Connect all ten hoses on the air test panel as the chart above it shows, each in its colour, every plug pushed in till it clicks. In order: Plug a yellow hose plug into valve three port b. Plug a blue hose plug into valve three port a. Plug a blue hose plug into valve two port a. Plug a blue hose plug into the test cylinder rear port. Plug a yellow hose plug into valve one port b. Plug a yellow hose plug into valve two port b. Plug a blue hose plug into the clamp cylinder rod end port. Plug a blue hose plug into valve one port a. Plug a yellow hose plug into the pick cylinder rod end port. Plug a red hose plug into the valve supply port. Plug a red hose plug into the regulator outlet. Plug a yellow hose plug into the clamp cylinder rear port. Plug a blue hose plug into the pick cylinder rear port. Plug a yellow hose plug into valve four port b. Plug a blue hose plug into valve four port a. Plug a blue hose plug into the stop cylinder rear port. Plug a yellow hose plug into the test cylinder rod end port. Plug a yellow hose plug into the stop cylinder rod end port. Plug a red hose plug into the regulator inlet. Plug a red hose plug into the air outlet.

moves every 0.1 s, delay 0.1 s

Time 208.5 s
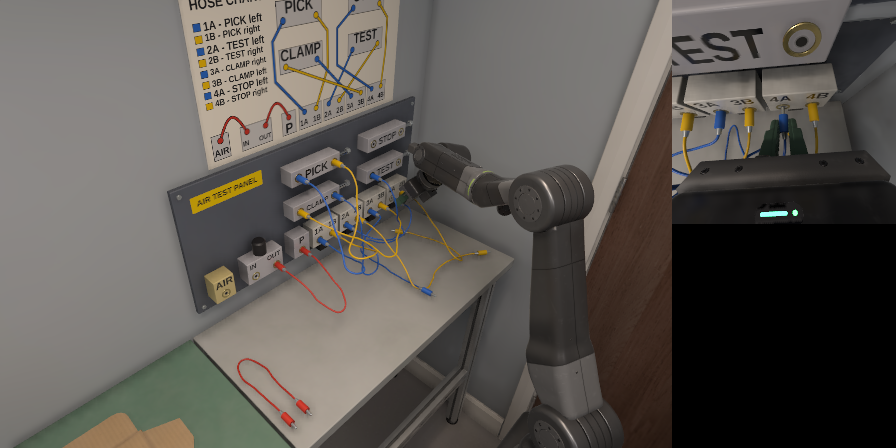C534 R545670527457579544571500571012e590598413

R496499503
R496499503
R495499503
R495500504
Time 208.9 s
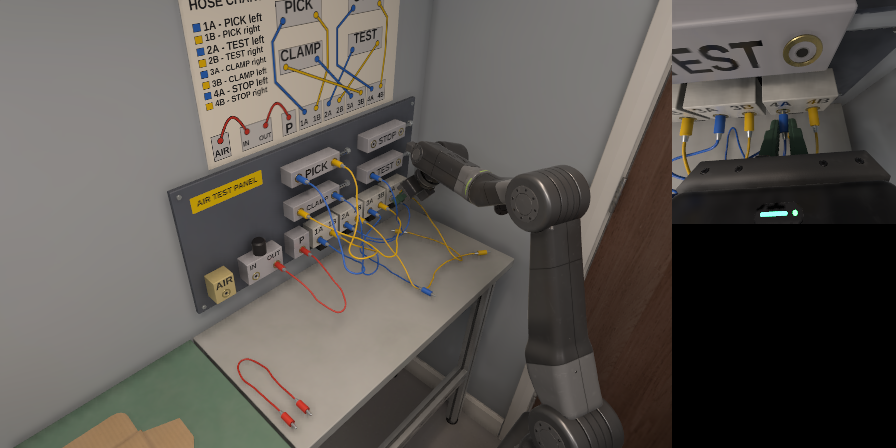C534 R544670528457579543571500571012e590599415

R495500504
R494500505
R493500506
R494500505
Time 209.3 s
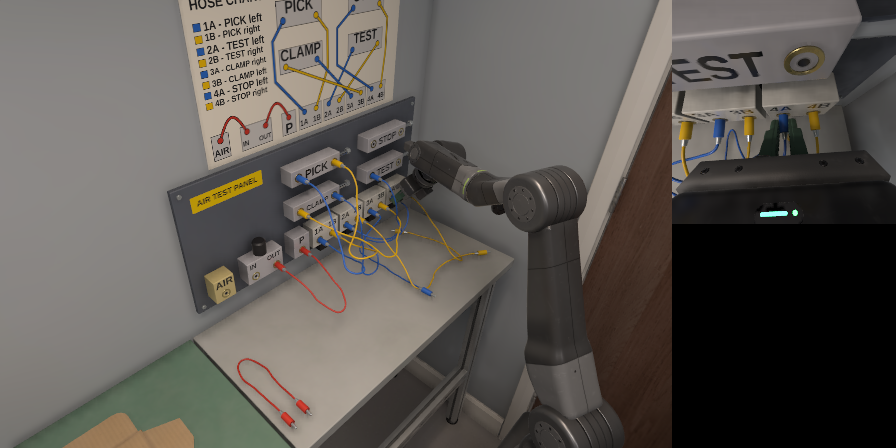C534 R543670529458580543571500571012e589599416

R499500500500500500500
R499500500501500501500
hold
hold
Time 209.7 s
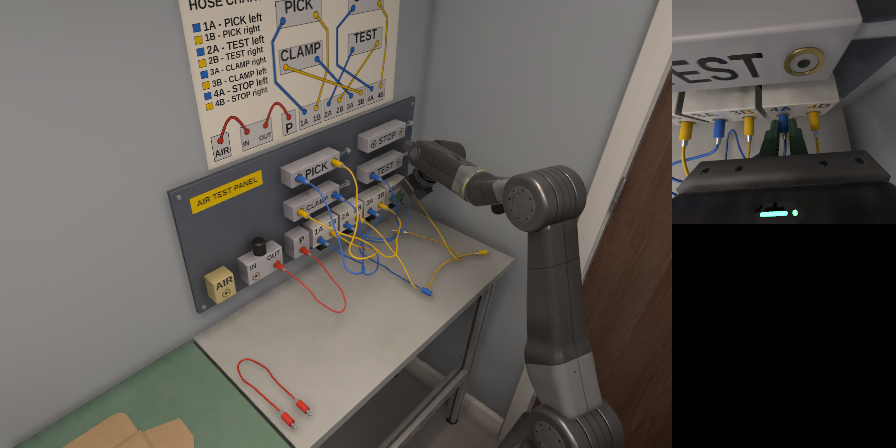C534 R543670529458580543571500571012e589599416

hold
hold
hold
R500499499500500500500
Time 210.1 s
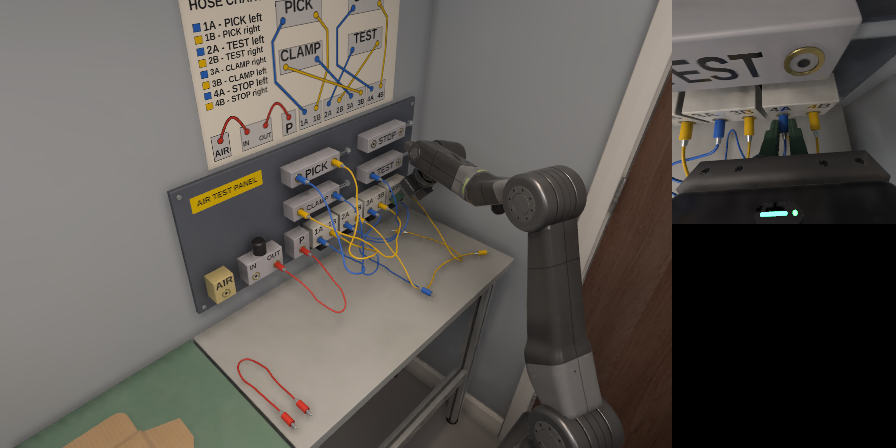C534 R543670529458580543571500571012e589599416

hold
hold
hold
R500499499500500500516
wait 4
R500499499
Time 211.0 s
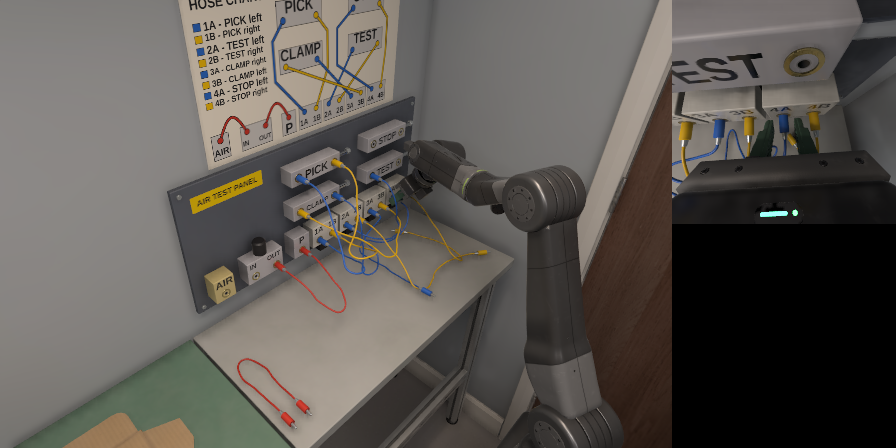C534 R543670529458580543571500571028e589599416

R500499499500500500508
R503497496501500501500
R506493492
R514486485
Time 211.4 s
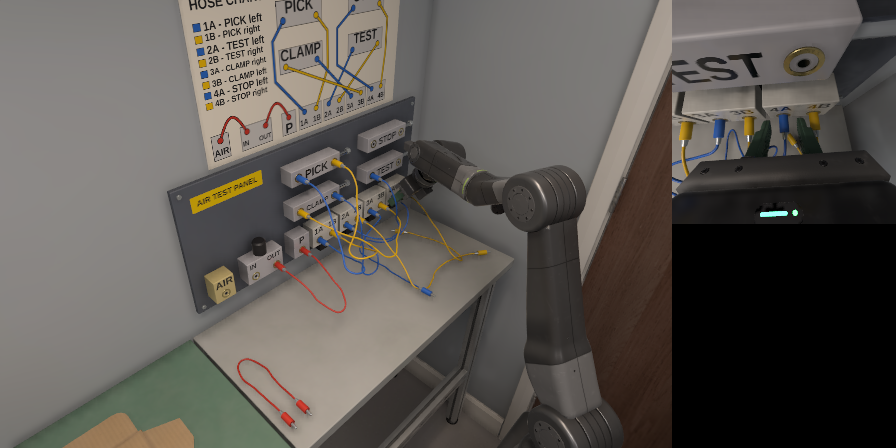C534 R543670529457579543571500571036e589599415

R522480477
R527477470500495500500
R529480466499489499500
R528486466499480498500
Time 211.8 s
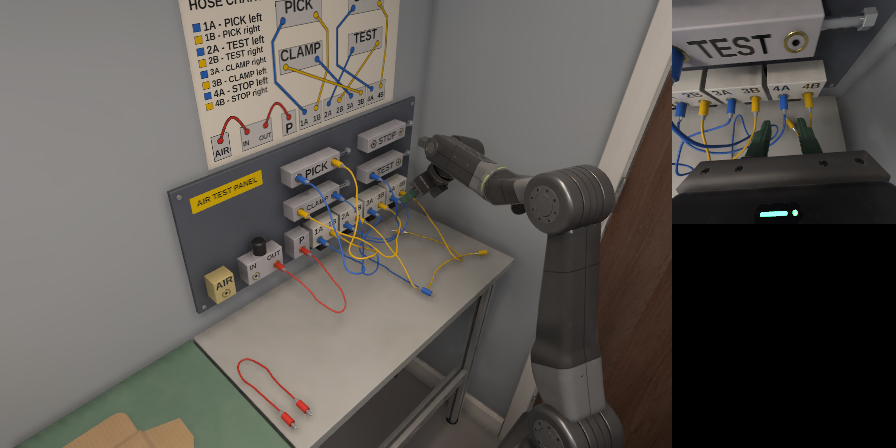C534 R552662519456579542569500573036e595594405

R527490466499472498500
R525492468498468498500
R523494470498466498500
R521497471499465497500
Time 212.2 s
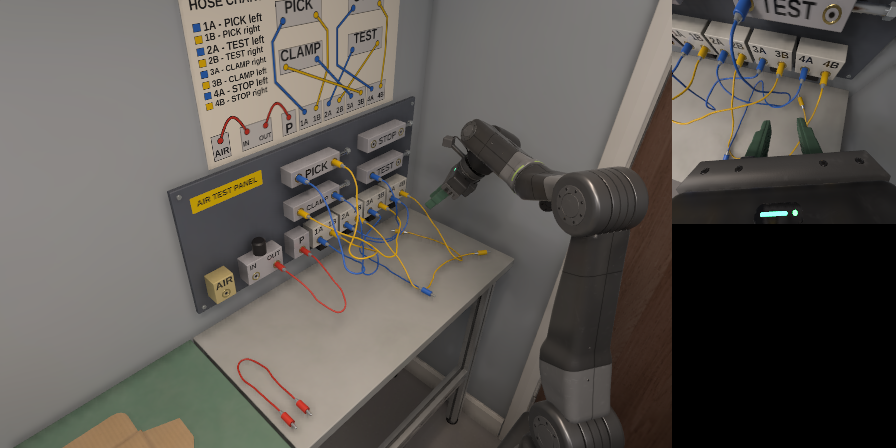C534 R564657505446581523537499593036e602591400

R519498471499465497500
R516499471499465497500
R514502471500465497500
R509505470500465497500
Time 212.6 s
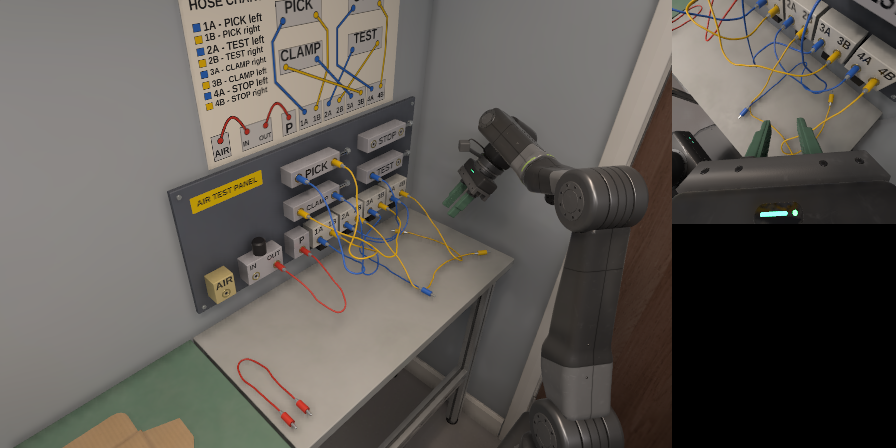C534 R572656494444583496493499600036e604592404

R504508470501465498500
R498512472501465498500
R493514473501465498500
R487516476501466498500
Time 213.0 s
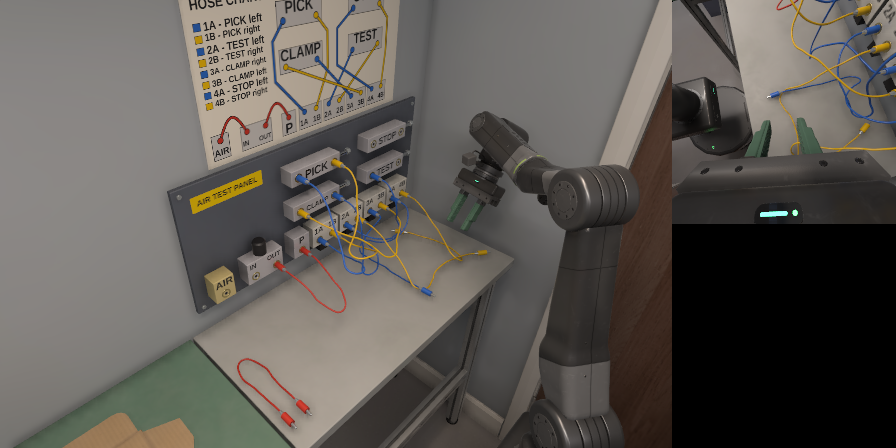C534 R575660480459585468438499579036e602593406

R484518479502466498500
R481519482502466498500
R479520483502466499500
R478523483503467499500
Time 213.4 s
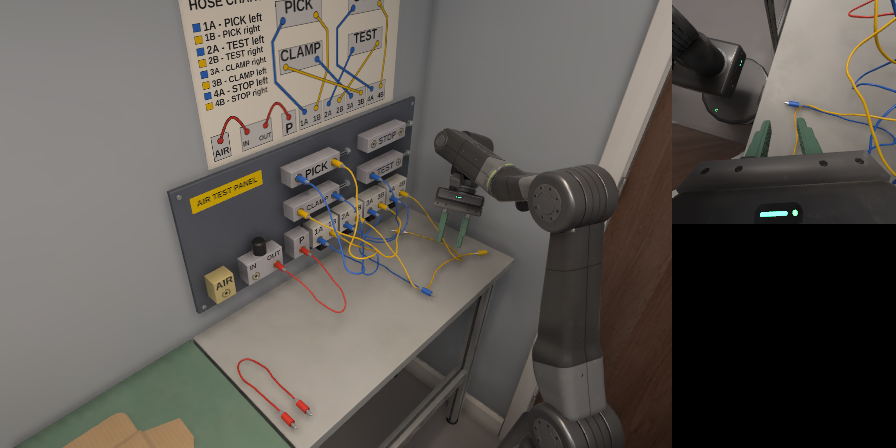C534 R569667472479587456410500543036e595595408

R479525483503468500500
R482528485502471500500
R486529489502475500500
R492524493502483500500
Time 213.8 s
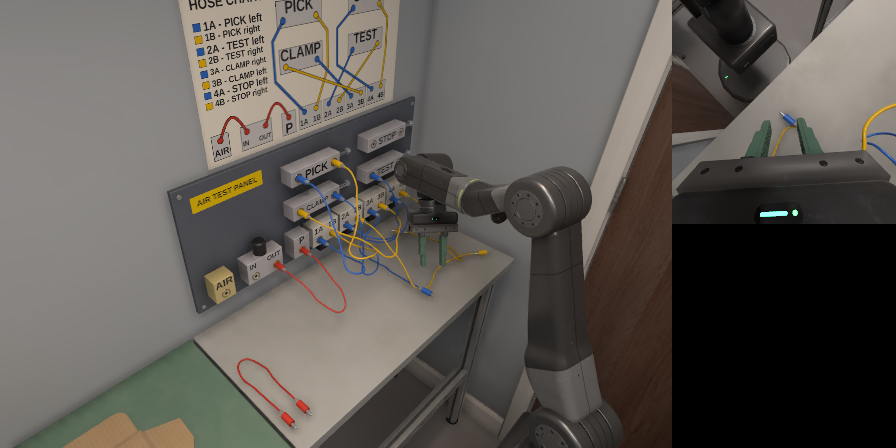C534 R559680464505589454401500489036e586597408

R498518497501491500500
R501510499500496501500
R500503499
hold
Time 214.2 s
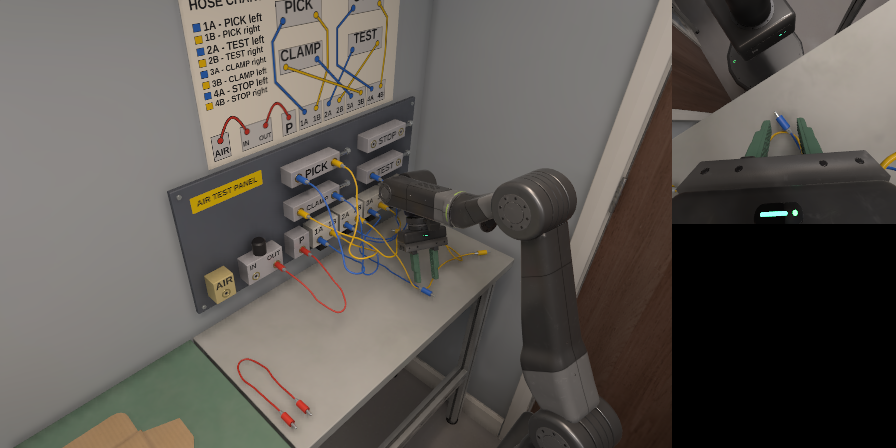C534 R557688463513589457404500471036e582598409

hold
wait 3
R501504498501499500497
R502509497501497500500
R502515497501497500500
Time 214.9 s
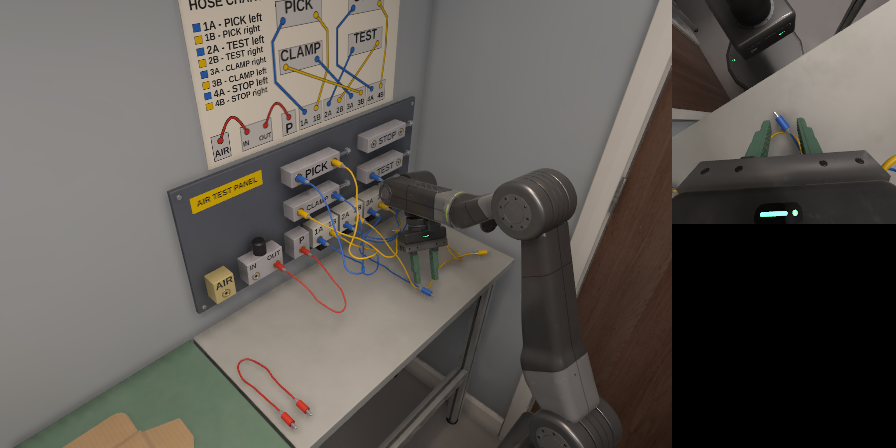C534 R557689462513590458404500471036e582598409

R502520498501497500500
R501518499
R501512499
R501505499
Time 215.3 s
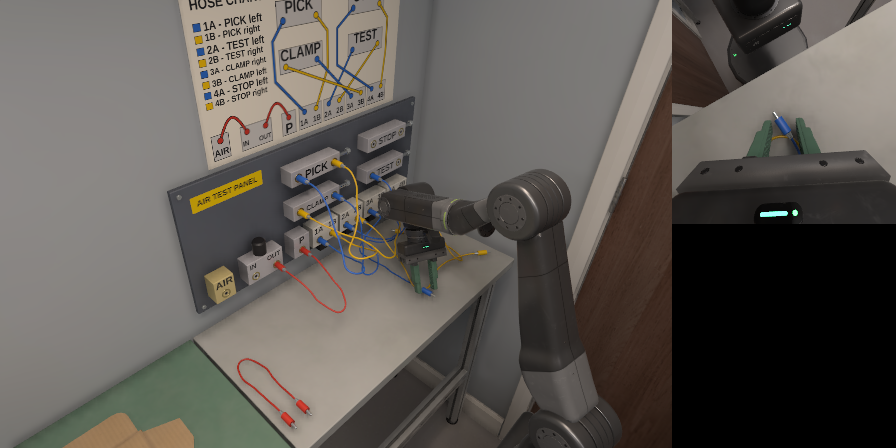C534 R557696462515590459406500467033e580599411

hold
R500500499500500500467
hold
hold
hold
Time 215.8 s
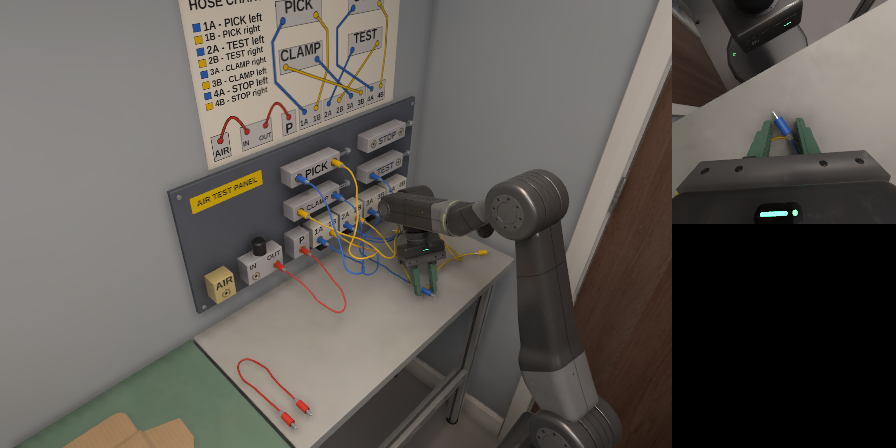C534 R557698462515590459406500467033e580599411

hold
hold
hold
hold
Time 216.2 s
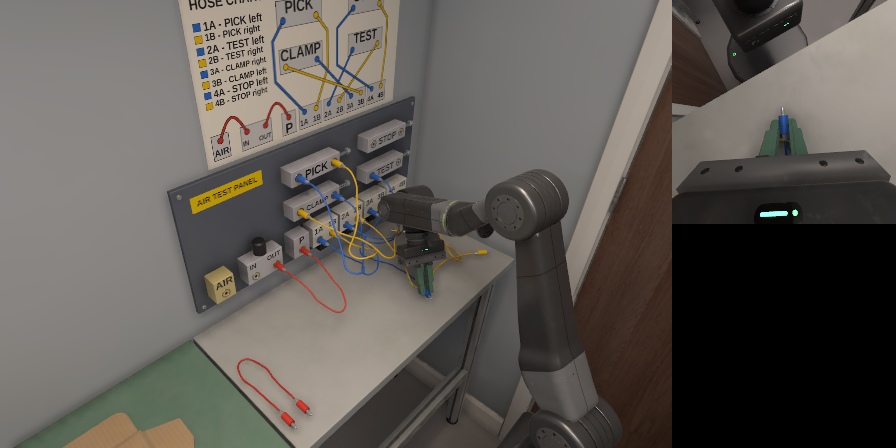C534 R557698462515590459406500467012e580599411

R501493499
R501484499500502500500
R504470499500510500500
R508460500500518500500
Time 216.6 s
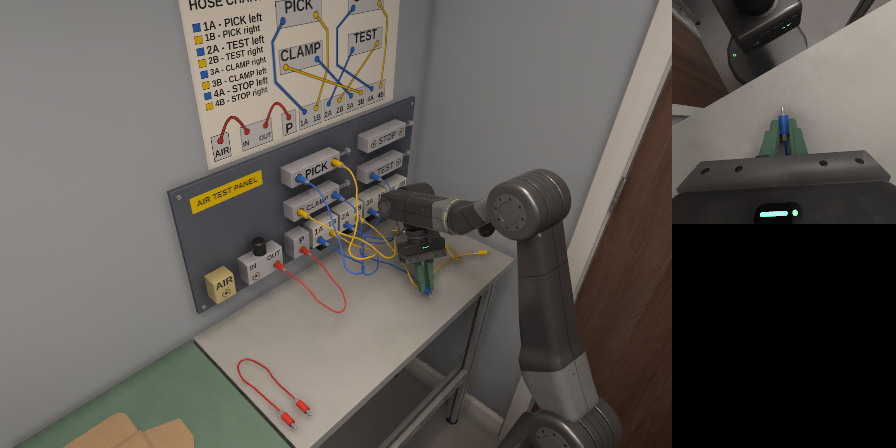C534 R557696462515590459406500467012e581599410

R518458500500524500500
R528461501500529500500
R529463504500532500500
R523464508500532500500
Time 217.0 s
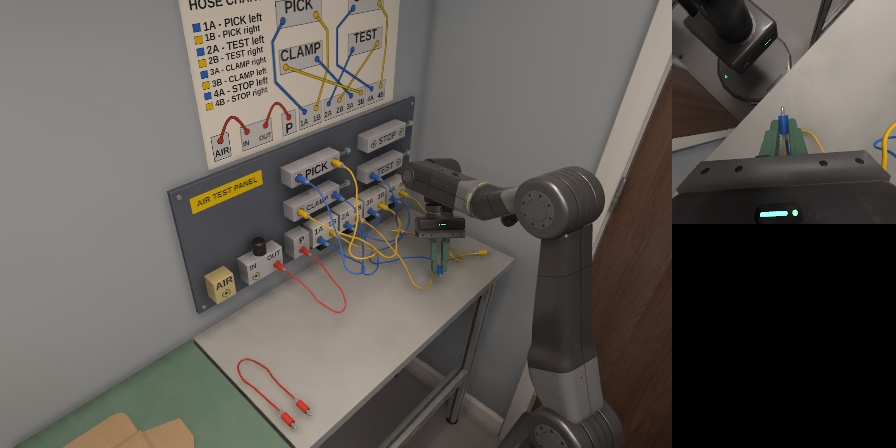C534 R565677462499590457400500503012e591594403

R510464513499533500500
R497463517500534500500
R489464518500535499500
R486466518500535500500
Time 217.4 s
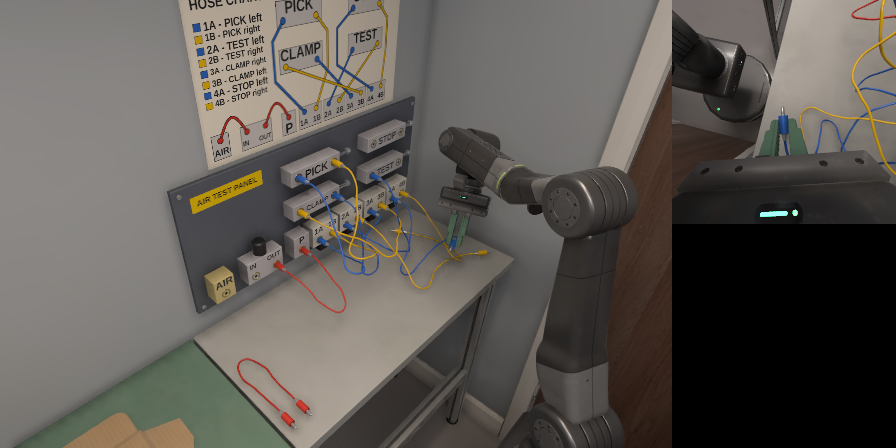C534 R570661468478590463414500551012e598591399

R483468519500535501500
R482469519500535500500
R480469519500535500500
R479470519500536500500
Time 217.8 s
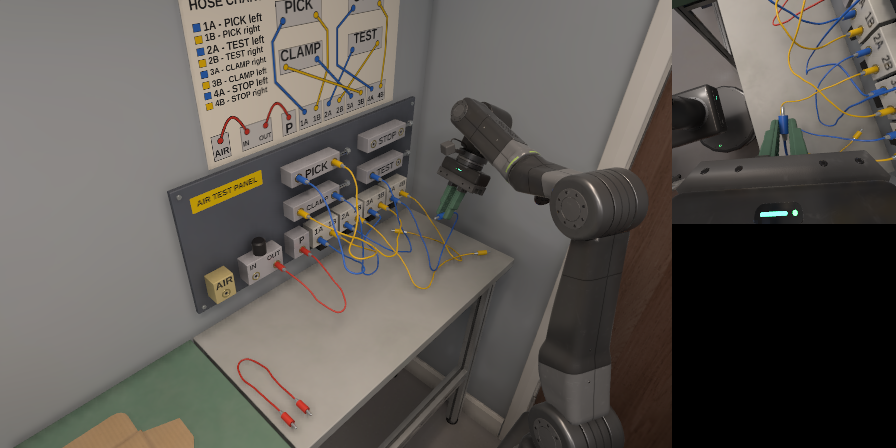C534 R563647477462590479453501588012e600590397

R479470520500536500500
R478470520501535500500
R476471521501534500500
R474471523500534501500
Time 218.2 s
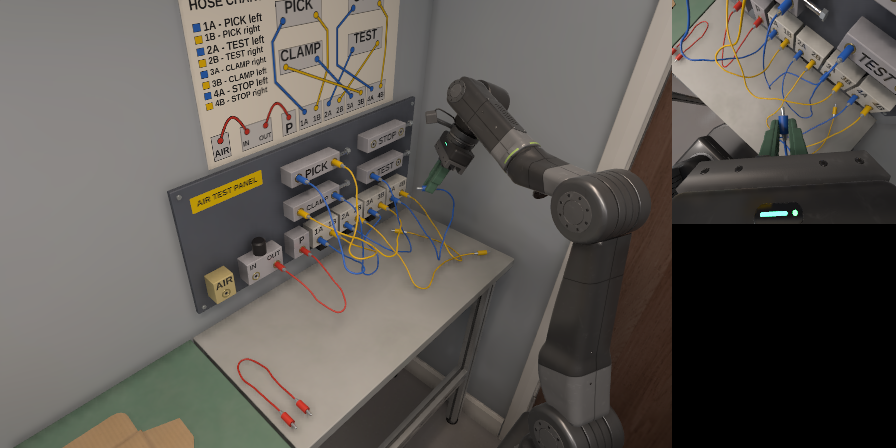C534 R555635485457590498498501600012e599590394

R472473527500534501500
R470476529501532500500
R468484530501528500500
R469493529500523501500
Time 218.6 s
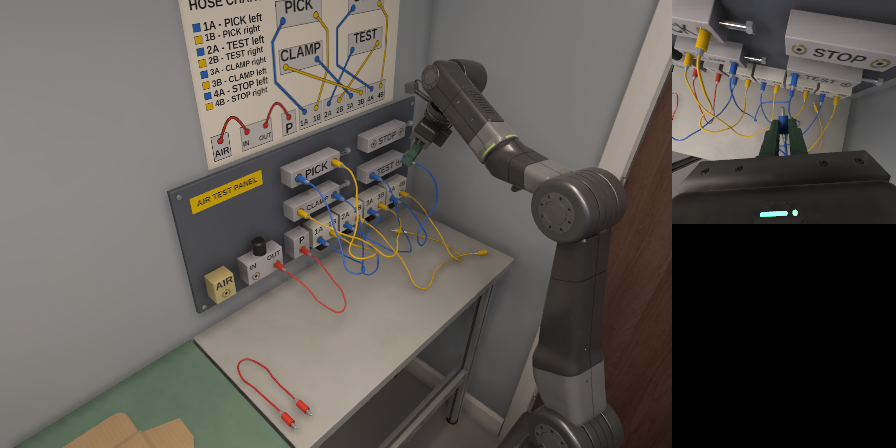C534 R541622498463590522553500585012e592592399

R477499523500514501500
R486502514501506500500
R495501506
hold
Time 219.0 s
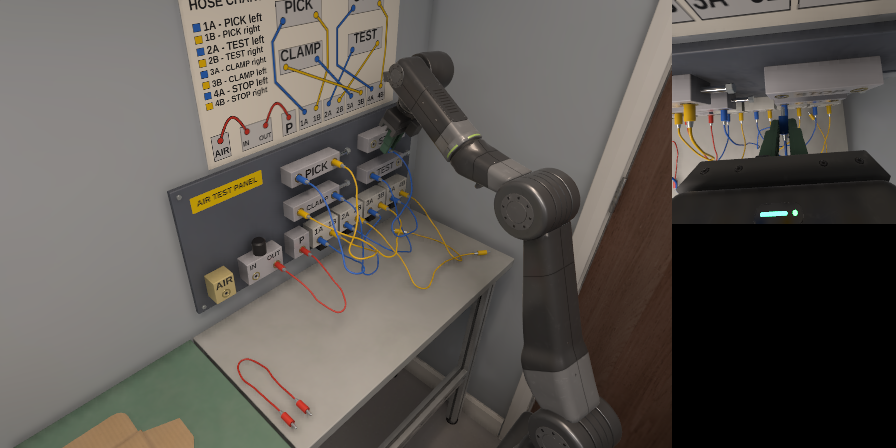C534 R531621508469590530571501571012e583598409

hold
hold
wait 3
R499499499
R497499501
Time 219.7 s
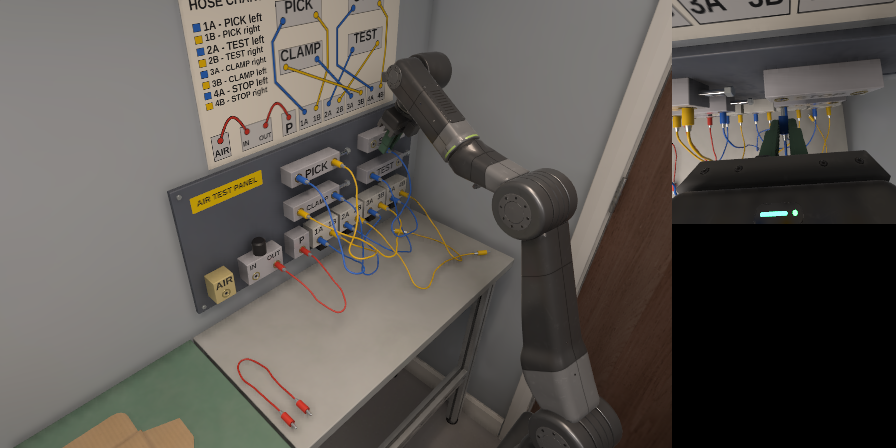C534 R531621509469590531571500570012e582598409

R496499502
R497499503
R497499502
R497499502
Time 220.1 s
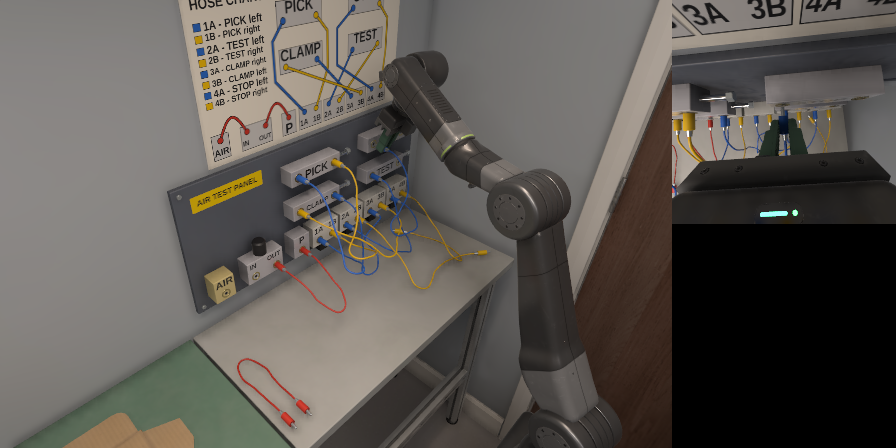C534 R529621510469590531571500570012e581599411

R497499502
R497499503
R496499503500499500500
R496499503
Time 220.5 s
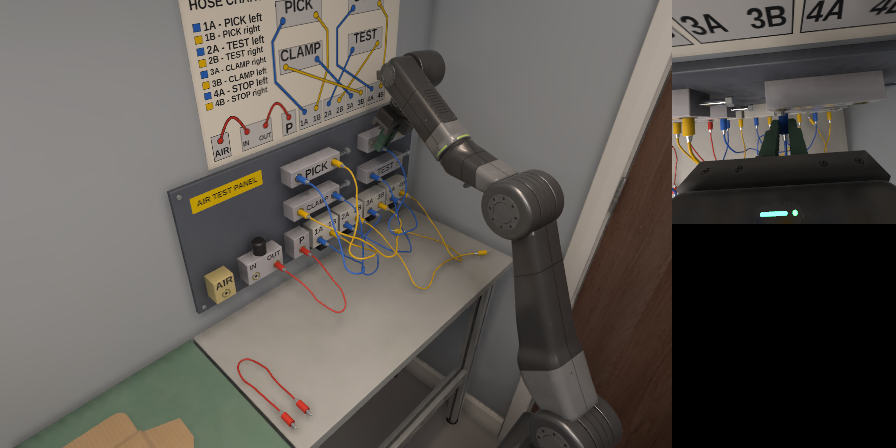C534 R528621511470590530571500570012e579601413

R496499503
R495499504
R494499505
R493499505
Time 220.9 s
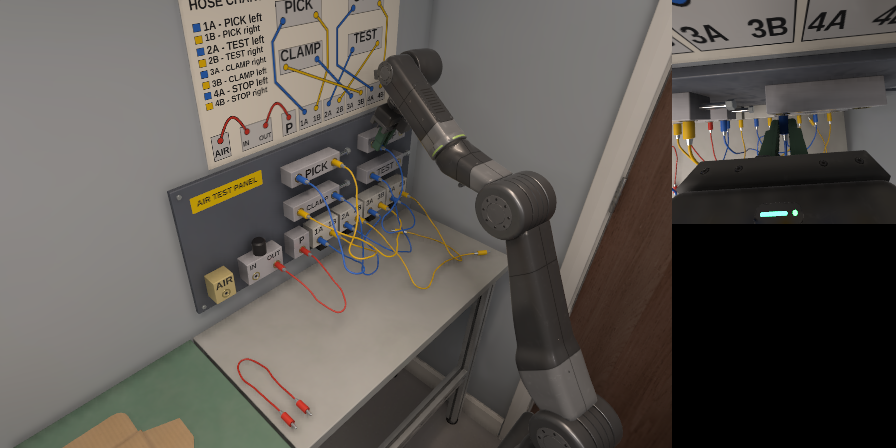C534 R527621513470591529571500571012e577603416

R494499505
R500500500500500500500
R499500500501500501500
hold
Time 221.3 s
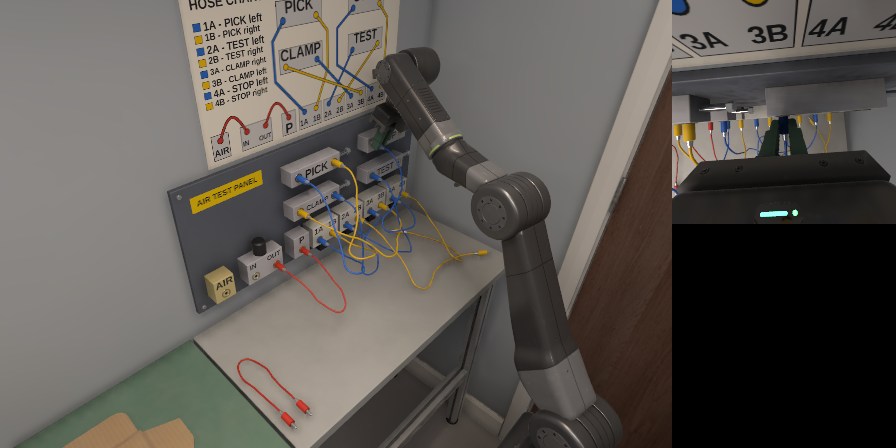C534 R526621513471591529571500571012e576604418

R499500500501500501500
hold
hold
R500499499500500500500
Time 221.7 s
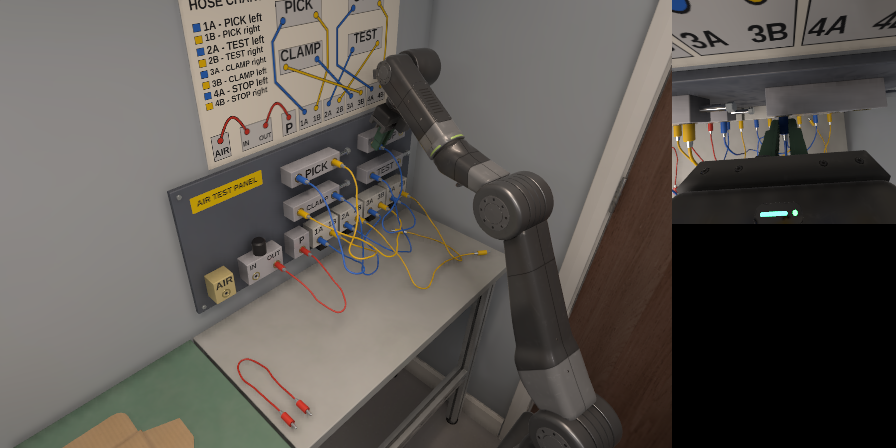C534 R526621513470591529571500570012e577603417

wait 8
R501499499500500500516
hold
hold
hold
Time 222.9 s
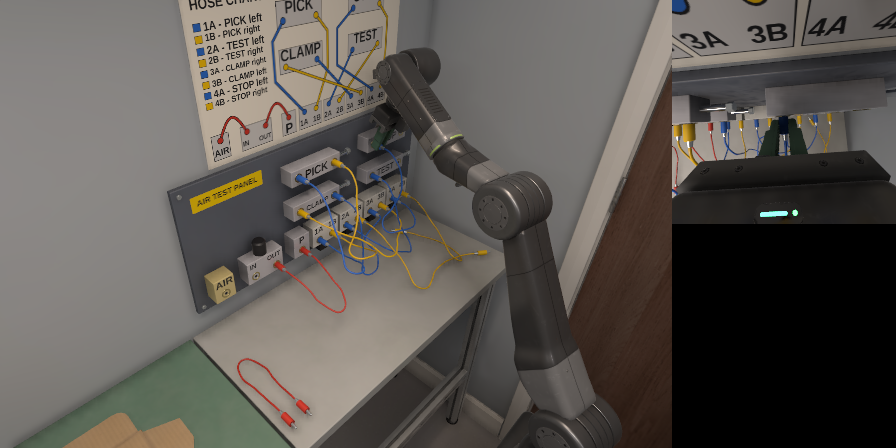C534 R526621513471591529571500570012e577603417

hold
hold
R501498497501500501493
R504495494
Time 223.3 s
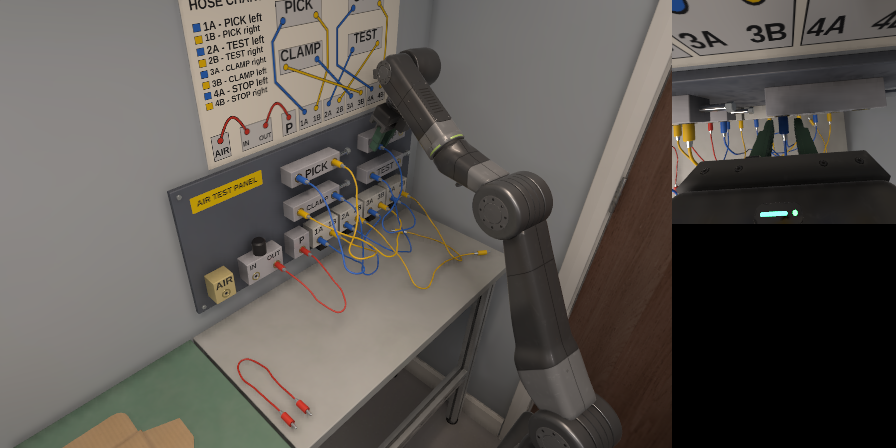C534 R527621513471591529571500570028e577603417

R510489489501500501500
R519484482501499501500
R530483476501498501500
R542493478502497502500
